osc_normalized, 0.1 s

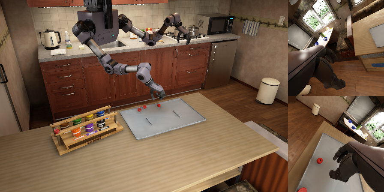R 641 -109 944, 1 -1 -100, 72 69 0, 34, tips 15 23 124, 23 71 125, 5 72 125, -11 40 66, -27 37 59. L 539 459 1214, 0 0 -100, -100 -1 0, 66, tips 15 -6 125, 24 -88 125, 5 -87 126, -11 -40 66, -27 -38 59. Base. Camera 1322 -1231 1673, -51 72 -48, 81 58 1

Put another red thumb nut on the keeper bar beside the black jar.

[-0.009, 0.042, -0.023, 0.017, 0.006, 0.044, 0.30, 0.000, 0.000, 0.000, 0.000, 0.000, 0.000, 0.000, 0.000, 0.000, 0.000, 0.000, 0.000, 0.000, 0.000, 0.000, 0.000, 0.000, 0.000, 0.000, 0.000, 0.000, -0.38, 0.000, 0.000, 0.000, 0.000, 0.000, 0.000, 0.000, 0.000, 0.000, 0.000, 0.000, 0.000, 0.000, 0.000, 0.000, 0.000, 0.000, 0.000]
